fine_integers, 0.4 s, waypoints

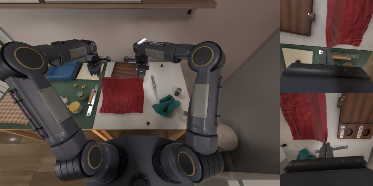R 546 -9 141, 0 0 -100, 100 0 0, 2. L 546 263 139, 0 0 -100, -100 0 0, 2. Base. Head 0 57. Camera 44 1 717, 54 0 -84, 0 -100 0
54592,-919,14051,22165,22261,-16,181,54620,26271,13914,-22190,22231,62,186,0,0,0,-14,9945

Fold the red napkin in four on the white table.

48236,-650,11235,22250,22164,15,46,48249,26352,11147,-22318,22176,-37,49,44,50,12,7,9929
